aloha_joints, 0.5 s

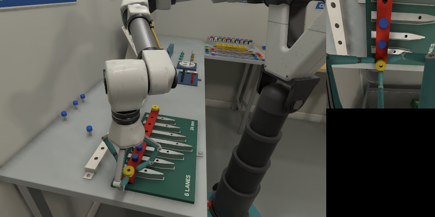R joints 82 17 -111 103 77 -69 -35, 497 46 28, 0 0 -100, -57 82 0, 38, tips 0 -25 167, 22 13 167, -22 13 167. Torso joints 474. Base. Camera 539 383 473, -30 -79 -54, -95 31 7
[1.440, 0.291, -1.935, 1.790, 1.340, -1.210, -0.611, 0.22, 0.000, -0.025, 0.167, 0.022, 0.013, 0.167, -0.022, 0.013, 0.167, 0.474, 0.000, 0.000, 0.000]

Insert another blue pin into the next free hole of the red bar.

[1.495, 0.460, -1.923, 1.830, 1.391, -1.214, -0.784, 0.22, 0.000, -0.025, 0.167, 0.022, 0.013, 0.167, -0.022, 0.013, 0.167, 0.476, 0.000, 0.000, 0.000]
